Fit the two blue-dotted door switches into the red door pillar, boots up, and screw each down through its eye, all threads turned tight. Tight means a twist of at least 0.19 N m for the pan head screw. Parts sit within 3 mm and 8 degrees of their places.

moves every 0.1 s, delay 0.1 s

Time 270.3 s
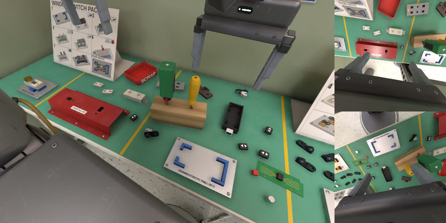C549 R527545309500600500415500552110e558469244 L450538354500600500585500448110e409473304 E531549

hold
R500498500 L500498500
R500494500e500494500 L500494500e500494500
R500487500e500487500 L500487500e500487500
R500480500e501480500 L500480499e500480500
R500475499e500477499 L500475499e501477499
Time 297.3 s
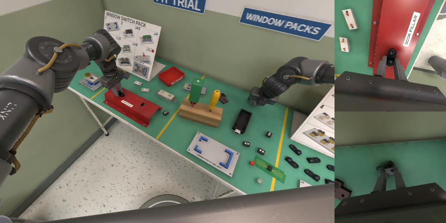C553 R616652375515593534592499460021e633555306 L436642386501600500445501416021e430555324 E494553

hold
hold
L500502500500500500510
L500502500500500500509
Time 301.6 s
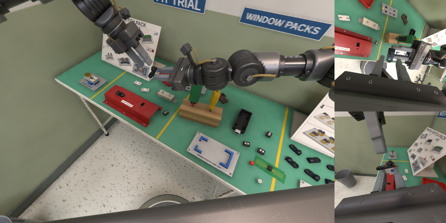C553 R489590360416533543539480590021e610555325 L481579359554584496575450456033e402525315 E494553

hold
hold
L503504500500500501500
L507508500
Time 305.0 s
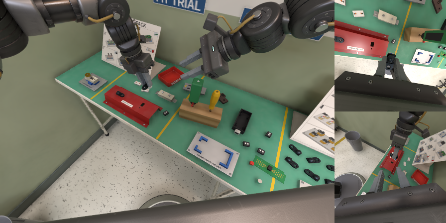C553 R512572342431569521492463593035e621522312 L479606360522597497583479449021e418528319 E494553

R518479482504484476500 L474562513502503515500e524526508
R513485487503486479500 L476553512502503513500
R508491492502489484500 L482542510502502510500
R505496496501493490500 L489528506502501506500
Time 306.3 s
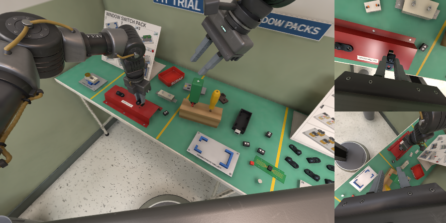C553 R520564335455588512458467584035e611502307 L468635366500600500584500445021e429543323 E494553

L500508500
L500506500
hold
L501501500
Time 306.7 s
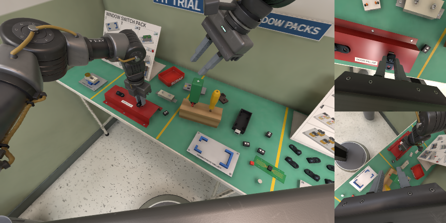C553 R520564335455588512458467584035e611502307 L468638366500600500584500446021e429545324 E494553

L500501500
L500501501
L500501501
L501501502
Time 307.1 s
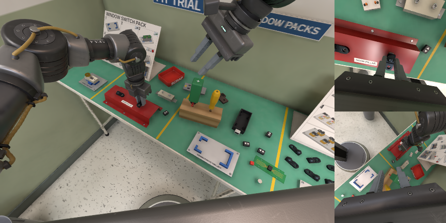C553 R520564335455588512458467584035e611502307 L468639366500600500584500446021e430546324 E494553

L501504501
L501507500
L500509500
L500508500
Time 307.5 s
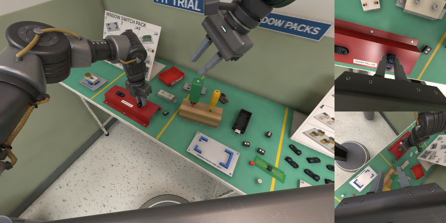C553 R520564335455588512458467584035e611502307 L468640366500600500584500446021e431547324 E494553

L500506500
L500504500
hold
hold
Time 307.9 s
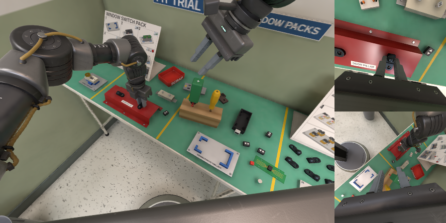C553 R520564335455588512458467584035e611502307 L468642366500600500584500446021e431549324 E494553

L500501500500500500510
L500501500500500500509
hold
hold
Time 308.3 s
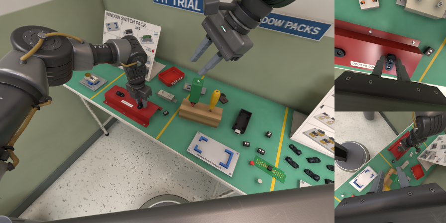C553 R520564335455588512458467584035e611502307 L468643366500600500584500446031e431549324 E494553

L499496500
L499488500
L496478499
L491470497
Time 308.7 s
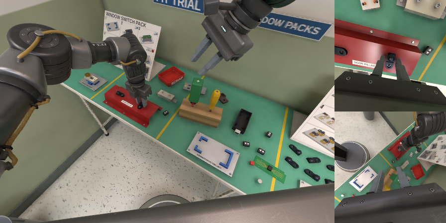C553 R520564335455588512458467584035e611502307 L468640366500600500584500446030e430548324 E494553

L483467494e480473496
L474469489
L470476485
L470484484
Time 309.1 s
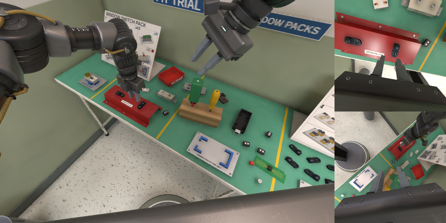C553 R520564335455588512458467584035e611502307 L460628364500600501584500446030e422538322 E494553

L478491487
hold
hold
L500500500
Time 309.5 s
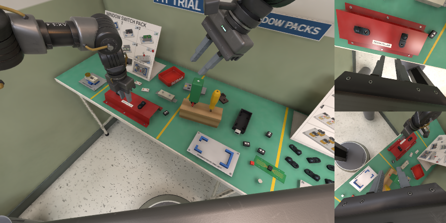C553 R520564335455589512458467584035e612502307 L454625360500600501584500446030e412535320 E494553

hold
L499500499 B500500499
B500500490
B500500474
